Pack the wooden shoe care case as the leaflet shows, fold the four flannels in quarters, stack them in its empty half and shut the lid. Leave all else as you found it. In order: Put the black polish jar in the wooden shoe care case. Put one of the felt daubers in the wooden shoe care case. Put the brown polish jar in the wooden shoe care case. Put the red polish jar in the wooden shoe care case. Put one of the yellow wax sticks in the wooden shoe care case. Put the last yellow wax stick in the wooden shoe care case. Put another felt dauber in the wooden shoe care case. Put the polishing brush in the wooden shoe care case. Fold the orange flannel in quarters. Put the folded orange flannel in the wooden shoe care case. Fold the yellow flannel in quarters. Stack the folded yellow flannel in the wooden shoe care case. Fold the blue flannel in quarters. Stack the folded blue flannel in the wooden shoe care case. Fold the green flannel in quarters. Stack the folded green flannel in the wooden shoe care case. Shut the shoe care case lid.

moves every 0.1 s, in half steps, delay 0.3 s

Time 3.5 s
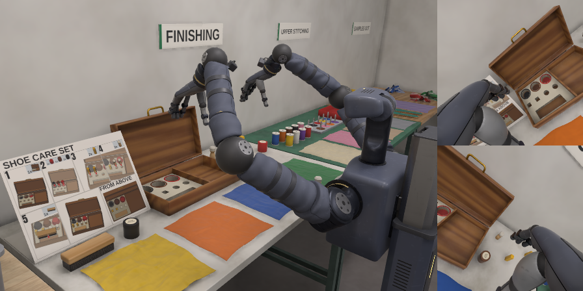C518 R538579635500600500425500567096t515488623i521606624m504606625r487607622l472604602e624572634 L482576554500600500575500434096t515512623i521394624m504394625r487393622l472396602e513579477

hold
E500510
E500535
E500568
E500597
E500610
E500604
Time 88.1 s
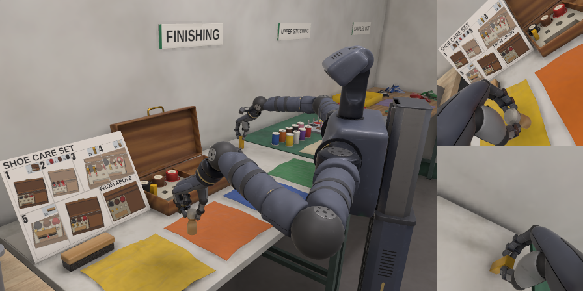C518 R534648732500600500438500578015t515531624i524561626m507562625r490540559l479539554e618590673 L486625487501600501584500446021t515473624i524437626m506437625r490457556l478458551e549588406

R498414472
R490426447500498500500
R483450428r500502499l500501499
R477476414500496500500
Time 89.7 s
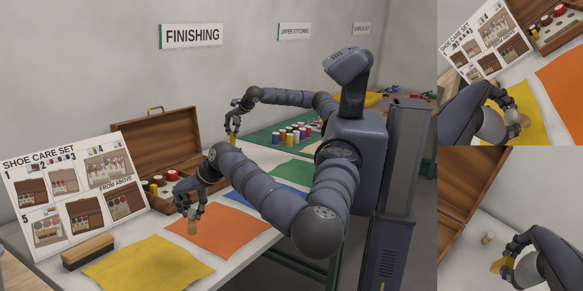C518 R519626673500600501431499573015t515531624i523561625m507562625r490543556l478542551e616586673 L486625487501600501584500446021t515473624i524437626m506437625r490457556l478458551e549588406

R441502420500496500500e417488486
R439502420500496500500e414486481
R440502422500496500500e416490476
R440500422e415492470
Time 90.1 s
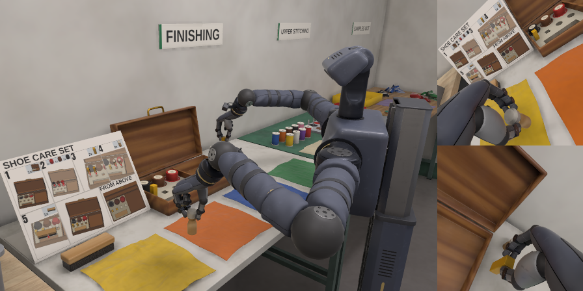C518 R508626655501600500429500571015t515531624i523561625m507562625r490543556l478542551e601585672 L486625487501600501584500446020t515473624i524437626m506437625r490457556l478458551e549588406

R442502422498496500500e418492466
R441502420
R439502420500496502500
R440502422
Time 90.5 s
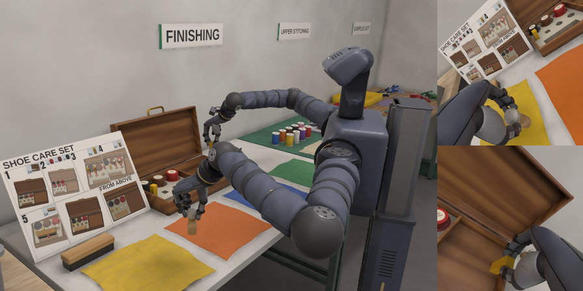C518 R495626638501600500428500569015t515531624i523561625m507562625r490543556l478542551e583582667 L486625487500600501584500446020t515473624i524437626m506437625r490457556l478458551e549588406

R440502422500498500500
R442502422500496500500
R441502420
R440500422500496502500
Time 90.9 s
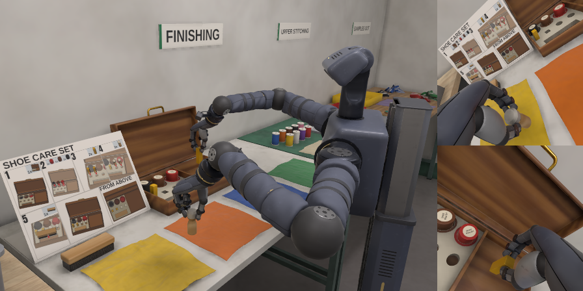C518 R483627621500600500426500567015t515531624i523561625m507562625r490543556l478542551e566581657 L486625487500600501584500446020t515473624i524437626m506437625r490457556l478458551e549588406

R440500422
R442502422500498500500
R442506422500496500500t503514496m499494498
R442514424
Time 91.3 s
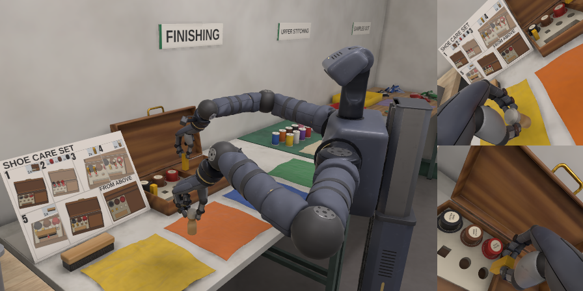C518 R470627604501600500424500565015t515531624i523561625m507562625r490543556l478542551e551581644 L486625487500600501584500446020t515473624i524437626m506437625r490457556l478458551e549588406

R452530436
R470550460498498502500
R485556482
R493548493
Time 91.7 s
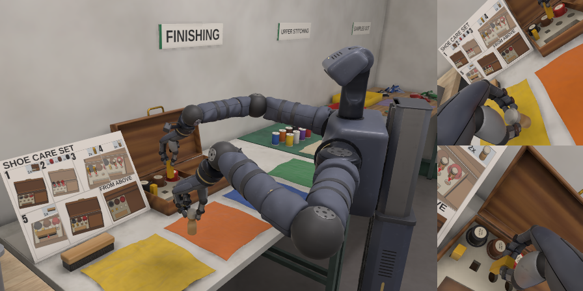C518 R457630588501600500423501564015t516531624i523561625m506561625r490543556l478542551e540581626 L486625487500600501584500446020t515473624i524437626m506437625r490457556l478458551e549588406

R497530496
hold
hold
R500498502
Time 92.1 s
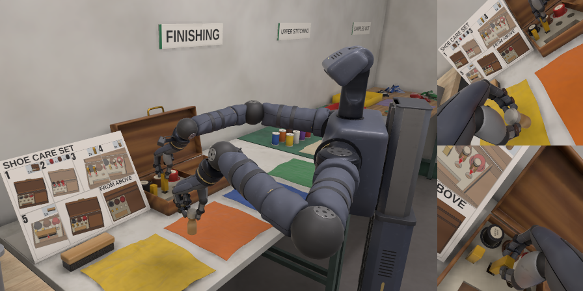C518 R454640584500600500422501563015t516531624i523561625m506561625r490543556l478542551e536587619 L486625487501600501584500446020t515473624i524437626m506437625r490457556l478458551e549588406

hold
hold
hold
R502500500
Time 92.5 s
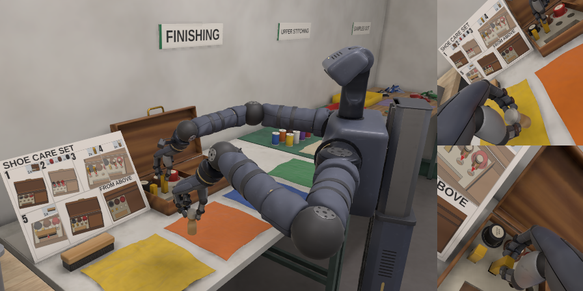C518 R454641584500600500422500563015t516531624i523561625m506561625r490543556l478542551e536588619 L487625487501600501584500446020t515473624i524437626m506437625r490457556l478458551e549588406

hold
R502502500
hold
R500504500
R500506500
R502508500
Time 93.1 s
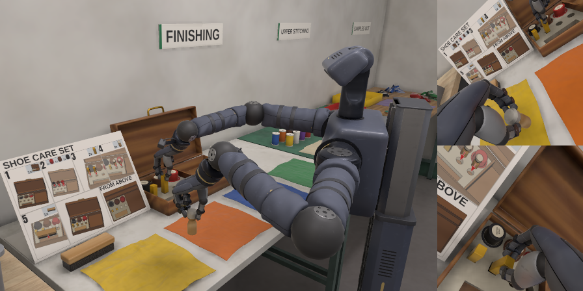C518 R454641583500600500422500563015t516531624i523561625m506561625r490543556l478542551e536588620 L486625487501600501584500446020t515473624i524437626m506437625r490457556l478458551e549588406

R502506500t501514496m500495498
R500506500
R500508500
R500508500
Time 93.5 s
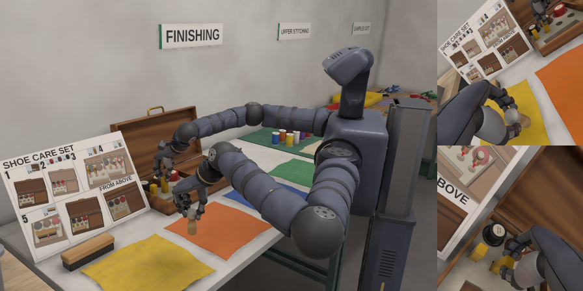C518 R454643583500600500422500563015t516531624i523561625m506561625r490543556l478542551e536588619 L486625487501600501584500446020t515473624i524437626m506437625r490457556l478458551e549588406

R500506500
R500506500
R500508500
R500508500
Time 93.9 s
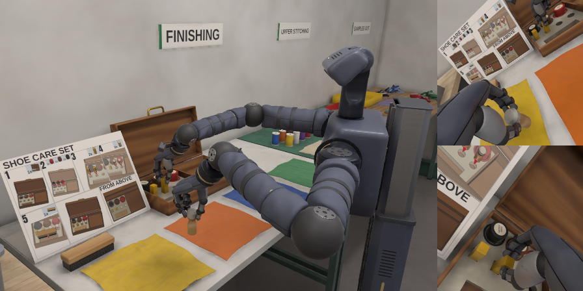C518 R454644583500600500422500563015t515531624i523561625m506561625r490543556l478542551e536589619 L486625487501600501584500446020t515473624i524437626m506437625r490457556l478458551e549588406

R500506500
hold
hold
hold
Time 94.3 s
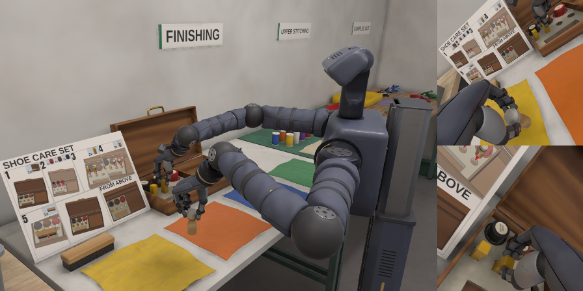C518 R454646583500600500422500563015t515531624i523561625m506561625r490543556l478542551e536590619 L486625487501600501584500446020t515473624i524437626m506437625r490457556l478458551e549588406

Rt501507498i500496499m500497499
Rt499500500i500499500m500499500
Rt500499500i500502500m500502500
Rt500498500i500503500m500503500
Rt500497500i500504500m500504500
Rt500494500i500508500m500507500r500499502l500499501
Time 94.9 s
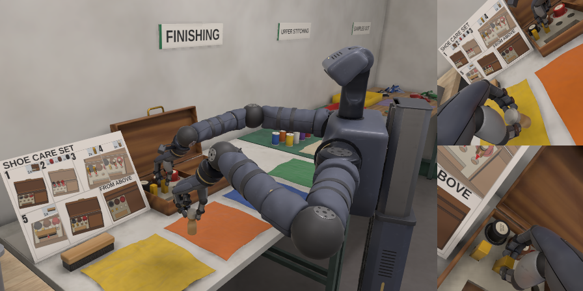C518 R454646583500600500422500563016t515530624i524561626m506562625r490543556l478542551e536590619 L486625487501600501584500446020t515473624i524437626m506437625r490457556l478458551e549588406

Rt500495500r500497503l501498505
Rr500498506l500499503
Rr500499504l501499505
Rl501499504
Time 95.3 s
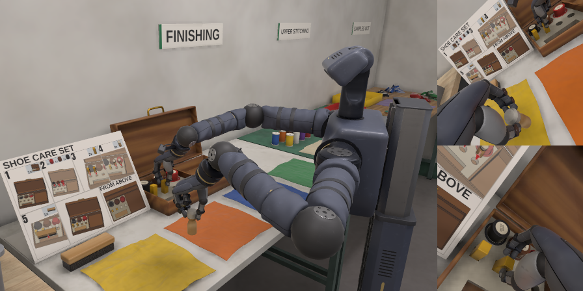C518 R454646583500600500422500563025t515526624i524566626m506566625r490543556l478542551e536590619 L486625487501600501584500446020t515473624i524437626m506437625r490457556l478458551e549588406

Rr500500502
Rr500500502l500499502
Rr500500502l500500502
Rr500500502
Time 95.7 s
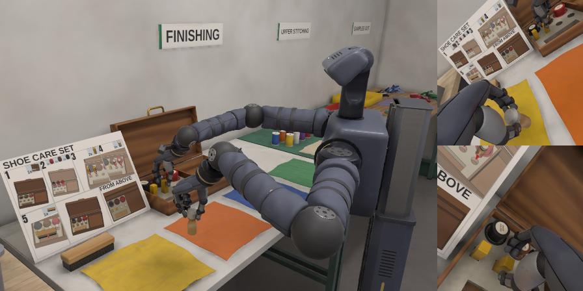C518 R454646583500600500422500563032t515523624i524571626m506570625r490540562l479540557e536590619 L486625487501600501584500446020t515473624i524437626m506437625r490457556l478458551e549588406

Rr500500502
R502488502t500493500i500507500m500507500r500500502 L495500509
R502468502502502500500 L488498526500502500500
R507444507 L479498548500506500500
R515424516m500502500 L468498568500508500500
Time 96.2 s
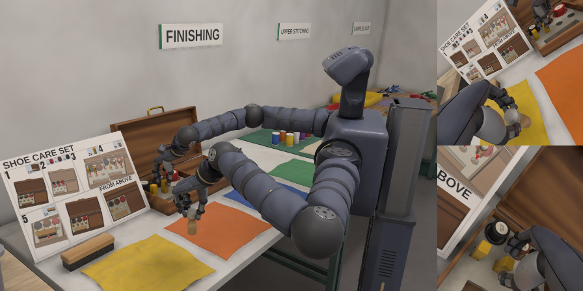C518 R454646583500600500422500563033t515523624i524571626m506571625r490540565l478539560e536590619 L486625487501600501584500446020t515473624i524437626m506437625r490457556l478458551e549588406

R530428538 L462498581498508500500
R550458561500502500500 L460498585498508500500
R565486579 L462496585500508502500
R567496583 L462496583500508502500
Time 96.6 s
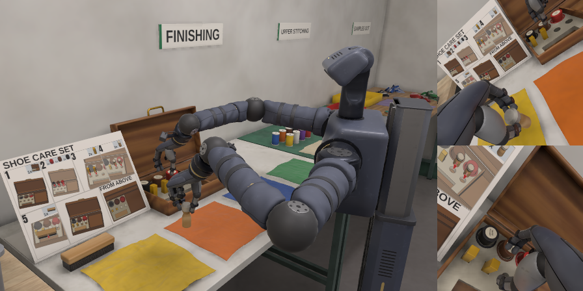C518 R456633586500600501423499564046t515516624i524578626m506577625r490540566l478539560e537584621 L481625498501600501582500443020t515473624i524437626m506437625r490457556l478458551e538588411

R567498583 L464498582500508502500e435494566
R567498581500502498500e567504579 L466498584500510502500e442490569
R567498581 L471498587500510502500
R567498583 L477498588500508500500
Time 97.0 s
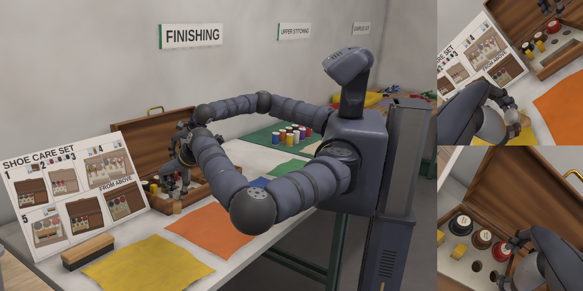C518 R469629602500600501424499564046t515516624i524578626m506577625r490540566l478539560e547581638 L472624516501600500578500438020t515473624i524437626m506437625r490457556l478458551e521588424

R567496583 L481498590500506500500
R567496581 L485498589500506502500
R567496581500502500500 L489500589500506502500
R567498581 L495500590502506500500e471490577
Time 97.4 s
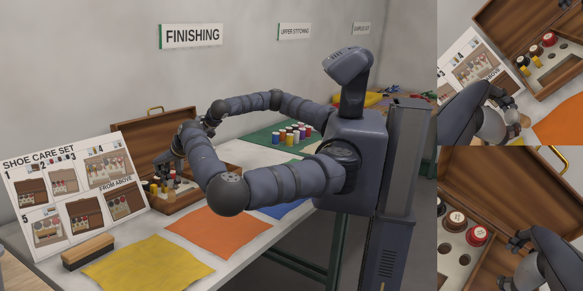C518 R484629620500600500424500565046t515516624i524578626m506577625r490540566l478539560e562581654 L466624535501600500574499433020t515473624i524437626m506437625r490457556l478458551e509587440

R563498584 L498500591502506500500e475490579
R559498586500502498500 L498498591500506502500
R548498592 L500500591500506502500
R533502596 L499502589500506502500
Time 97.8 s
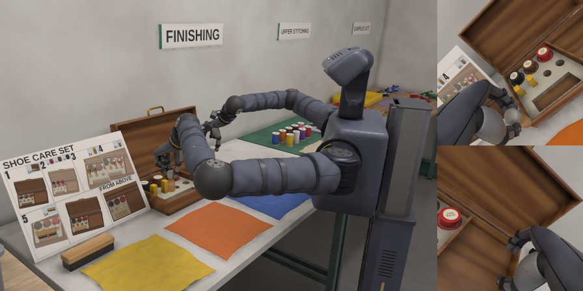C518 R498629637500600500425499566046t515516624i524578626m506577625r490540566l478539560e581583666 L464624554501600500571499430020t515473624i524437626m506437625r490457556l478458551e501586457

R513504601 L497502589500506500500
R491504602e527498504 L498500591500506500500
R473504601 L499510587
R464506596 L500528579502504502500
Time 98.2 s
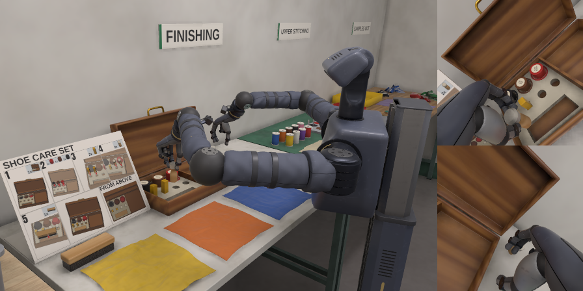C518 R507628657500600500425500566046t515516624i524578626m506577625r490540566l478539560e599585671 L464624574500600499568499426020t515473624i524437626m506437625r490457556l478458551e497586475

R464520582 L499548559502504502500
R470538559 L499560533e504522528
R481548535e486508498 L498558512e501522510
R490544514e492514499 L500544502
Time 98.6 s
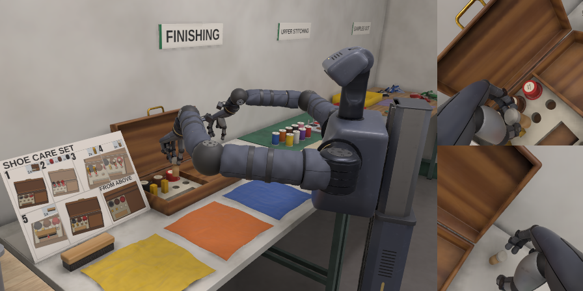C518 R501630678501600500425501566046t515516624i524578626m506577625r490540566l478539560e601585672 L464628592500600500565499424020t515473624i524437626m506437625r490457556l478458551e498587493

R496528503 L502528500
R500514498
hold
hold
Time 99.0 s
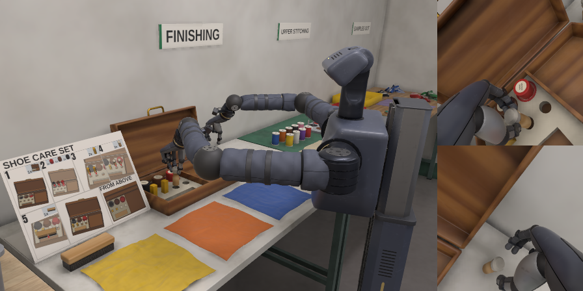C518 R498639685501600500425501566046t515516624i524578626m506577625r490540566l478539560e597587671 L464639594500600500565500424020t515473624i524437626m506437625r490457556l478458551e498592497

hold
L500500500
hold
R496502501 L500502500
R494506501 L500502500
R496510501 L498506500
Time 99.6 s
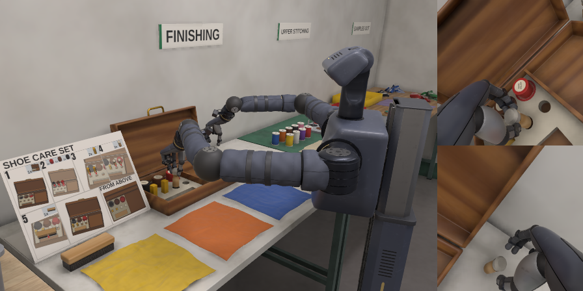C518 R498640685501600500425500566046t515516624i524578626m506577625r490540566l478539560e597588671 L464640595500600500565500424020t515473624i524437626m506437625r490457556l478458551e498593497

R498510502 L500508500
R500510502 L500508500
R500508500 L500506500
R502508498 L500506498
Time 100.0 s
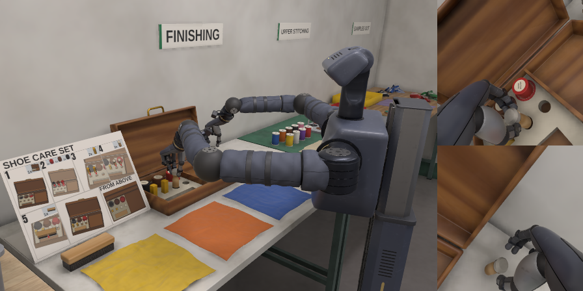C518 R497642685501600500425500566046t515516624i524578626m506577625r490540566l478539560e596589671 L463641595500600500565500424020t515473624i524437626m506437625r490457556l478458551e498593497

R500508498 L500506498
R500510500 L500508498
R500510500 L500508500
R500510500 L500506500
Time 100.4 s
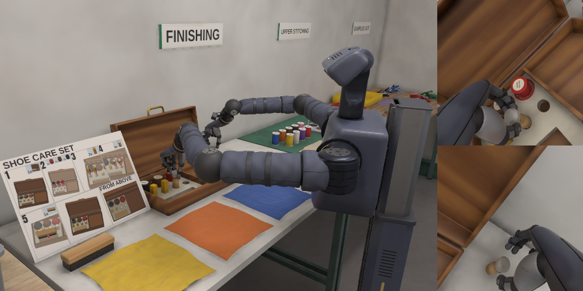C518 R497644685501600500425500566046t515516624i524578626m506577625r490540566l478539560e596589671 L463643595500600500565500424020t515473624i524437626m506437625r490457556l478458551e498594497

R500508500 L500506500
R502508500 L500506500
R502508500 L502508500
R500510500 L502508500
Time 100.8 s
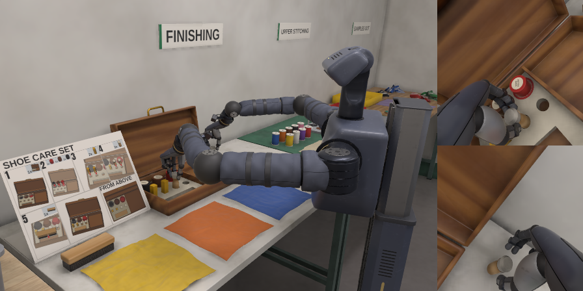C518 R497646685501600500425500566046t515516624i524578626m506577625r490540566l478539560e596590671 L463644595500600500565500424020t515473624i524437626m506437625r490457556l478458551e498595497

R500508500 L500506500
R500506500 L500504500
hold
hold
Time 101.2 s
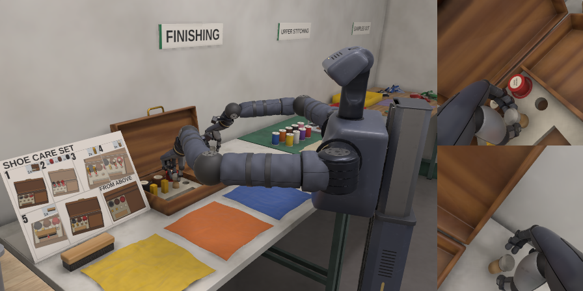C518 R497648685501600500425500566046t515516624i524578626m506577625r490540566l478539560e596591671 L464646595500600500565500424020t515473624i524437626m506437625r490457556l478458551e498596497

hold
Rt500506500i500494500m500495500 Lt501493499i500504499m500503499
Lt500499500i500501500m500501500
Ri500494500m500495500 Lt500501500i500499500m500499500
Rt500504500i500494500m500495500 Lt500502500i499497500m500497500
Rt500504500i500494500m500495500 Lt500503500i500496500m500496500
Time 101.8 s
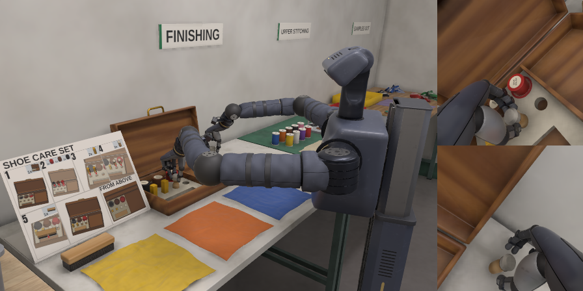C518 R497648685501600500425500566044t515517624i524576626m506576625r490540566l478539560e596591671 L464646595500600500565500424021t515473624i524437626m506437625r490457556l478458551e498596497

Rt500504500i500494500m500495500 Lt500507500i500491500m500492500r500501502l500501501
Rt500504500i500494500m500495500 Lt500505500i500492500m500492500r500502503l501502503
Rt500504500i500494500m500495500 Lr500503504l501502506
Rt500505500i500493500m500495500 Lr500501506l500500504
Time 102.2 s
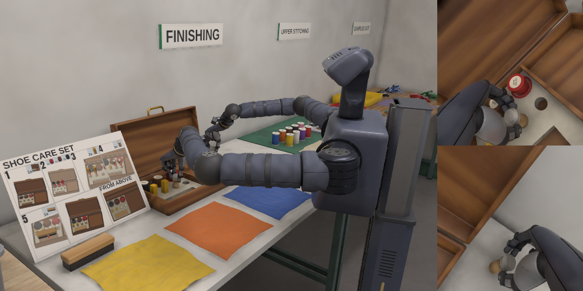C518 R497648685501600500425500566030t515523624i524568626m506569625r490540566l478539560e596591671 L464646595500600500565500424026t515476625i524434626m506434625r490457556l478458551e498596497

Rt500500499i500499499m500495500 Lr500501505l500500502
Rt501506498i499496498m500499499 Lr500500504l500500502
Rt501512497i499495498m500497498r500500498l500500498 Lt500499500
Rt501514497i499494498m500497498r500500497l501500497 Lr500500502
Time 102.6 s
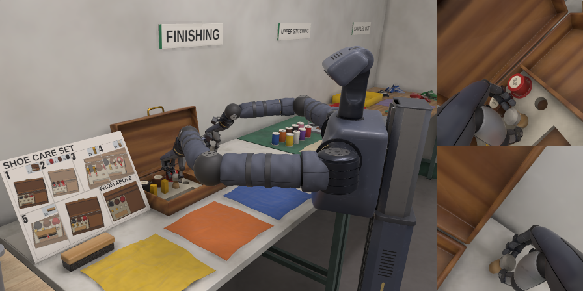C518 R497648685501600500425500566022t515526625i524563626m506564626r490540566l478539560e596591671 L464646595500600500565500424039t515480625i524427626m506426625r490460561l479460556e498596497

Rm500496498 Ll500500502
Ri499493498m500495498r500500497l501501497
Rr500500497
Rt502512497l500500498
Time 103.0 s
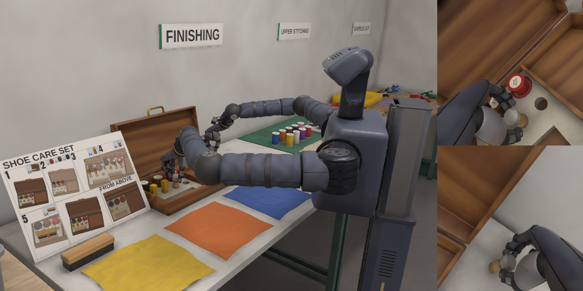C518 R497648685501600500425500566021t515527624i524562626m506564625r490540564l479539558e596591671 L464646595500600500565500424039t515480625i524426626m506426625r490460565l478460558e498596497

Ri498493498r500500497l500500498 Ll501501500
Rt502513497l500500498
R500490498r500501497l500501498 L500490498t500507500i500493500m500493500
R502474498i499492498m499494498l500501498 L500472498t500512500i500488500m500488500
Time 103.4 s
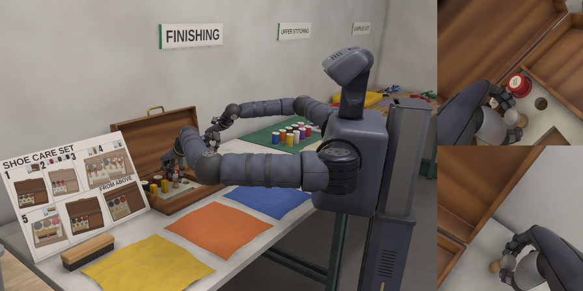C518 R497648685501600500425500566021t515527624i525562625m507564625r490540561l479540555e596591671 L464646595500600500565500424038t515480625i524426626m506426625r490460566l478460559e498596497

R504454497 L499448494
R507432495r499501499l500501498 L498424484
R514424486 L495424464500498498500e493460469
R524430470500498502500e509484503 L490450435500496498500e493470440
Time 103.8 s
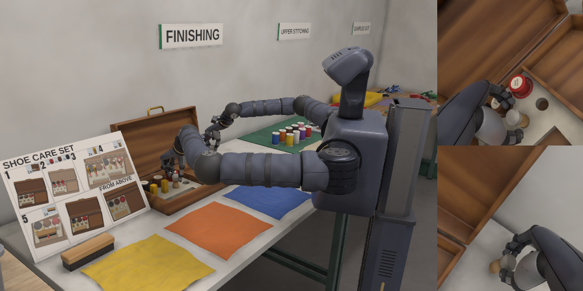C518 R497646685501600500425500566020t515527624i524562626m506564625r490541558l478541552e596590671 L463644594500600500565500424050t515485625i524420626m506420625r490460566l479461559e498595497

R536446454m500495498r500501499e535484505 L485478411500494500500e494486420
R546466443500496500500 L481492402500494500500
R545478435500494500500 L481494404500494500500
R538486430500494498500 L481498404500494498500
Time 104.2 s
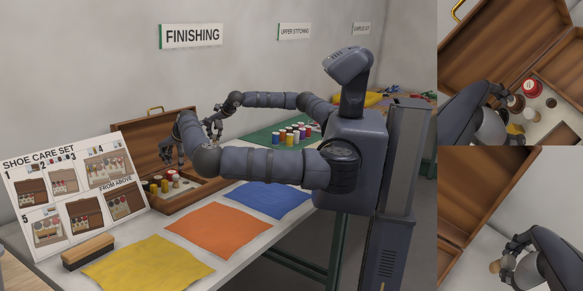C518 R500632682500600500425500566020t515527624i524562626m506563625r490542557l478542551e599586671 L462630587500600500566500425062t515491625i524415626m506414625r490460566l479461559e497588490

R521488424498494498500 L479500404500494498500
R498492421 L476500405498494500500e515500425
R478496420500496500500 L470500407498494500500e518496431
R464498424500494500500 L464500408500494500500e519500436
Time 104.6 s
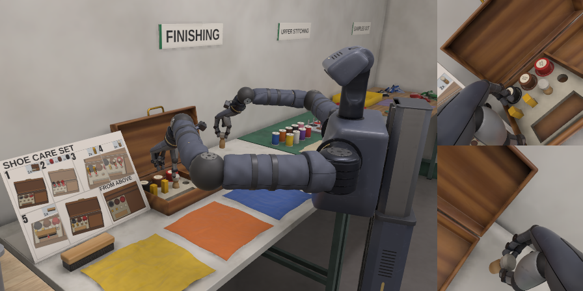C518 R509626669500600501423499564020t515527624i524562626m506563625r490542556l478542551e607585672 L458629566500600500569500428062t515491625i524415626m506414625r490460566l479461559e498589471

R457500430500494498500 L460502411e519504440
R453500430500496498500 L455502414500496500500e519504451
R451500431500496500500 L451504416500496498500e516504461
R451500432498496500500 L447506419500496498500e515506467
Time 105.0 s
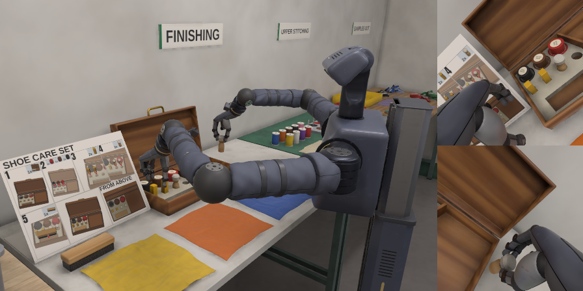C518 R506625652499600501421499561020t515527624i524562626m506563625r490542556l478542551e599584671 L452629546500600500572500431062t515491625i524415626m506414625r490460566l479461559e501589456

R451502432498496500500 L445506419500496500500e512506474
R451502432500496500500 L443506420498496502500e511504478
R451500432500496502500 L443504420498496500500e508500485
R451500432500496502500 L443504420500496500500
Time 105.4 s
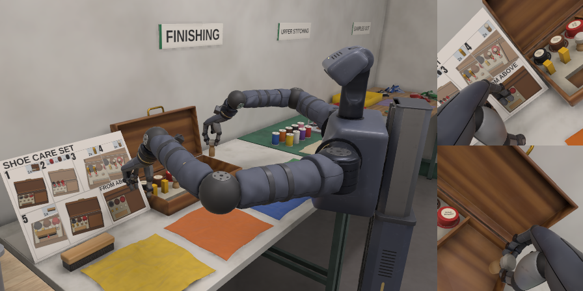C518 R496625637500600500419500558020t515527624i524562626m506563625r490542556l478542551e584582667 L442630528501600500574500433062t515491625i524415626m506414625r490460566l479461559e505590447

R451500432500494500500 L443504420500496500500
R451502432 L445506419500496500500
R454510434500496500500 L446510421500496500500
R457528442500496502500 L446518423500496500500
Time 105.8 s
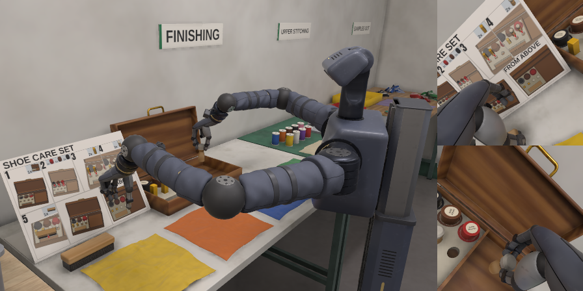C518 R485625623500600500417500556020t515527624i524562626m506563625r490542556l478542551e570581660 L430631511501600500576500435062t515491625i524415626m506414625r490460566l479461559e507591443

R467544454 L454532436498496502500
R480554475 L470550460
R491554491 L485556480
R497542496 L493546491
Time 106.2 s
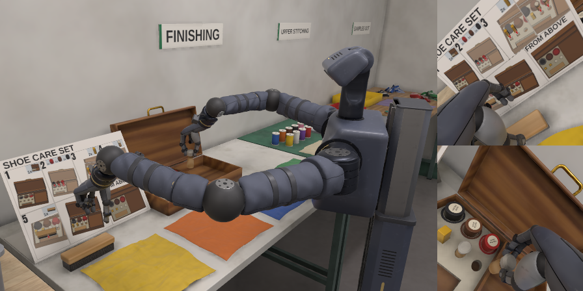C518 R475628609500600500415500553020t515527624i524562626m506563625r490542556l478542551e557582650 L418633494501600500578499437062t515491625i524415626m506414625r490460566l479461559e506593444

R500526498 L497530496500500500500
L500514500
R500502500
hold
